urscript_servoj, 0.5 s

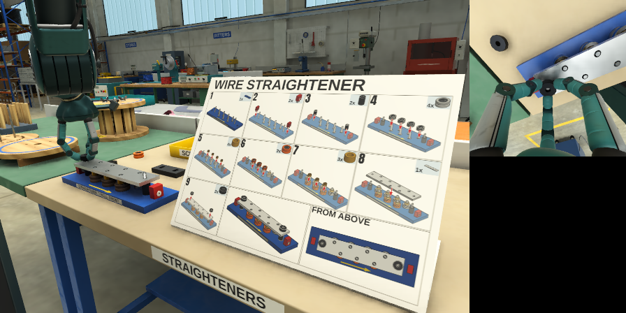R joints -97 17 82 -24 -68 -142, 69 451 75, 0 -2 -100, -49 -87 2, 23, tips 0 -19 152, 17 10 152, -17 10 152. Torso joints 843. Base. Camera 79 -476 295, 40 87 -28, 90 -43 -5
servoj([-1.6865, 0.2927, 1.4367, -0.4139, -1.1841, -2.4727])
rq_move(216)
set_thumb([0.000, -0.019, 0.152])
set_index([0.017, 0.010, 0.152])
set_middle([-0.017, 0.010, 0.152])
set_torso([0.843])
set_base([0.000, 0.000, 0.0000])

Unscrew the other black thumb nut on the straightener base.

servoj([-1.6249, 0.2521, 1.4969, -0.1311, -1.0726, -2.9408])
rq_move(242)
set_thumb([0.000, 0.003, 0.139])
set_index([-0.009, -0.006, 0.133])
set_middle([0.010, -0.006, 0.133])
set_base([0.000, 0.000, 0.0002])
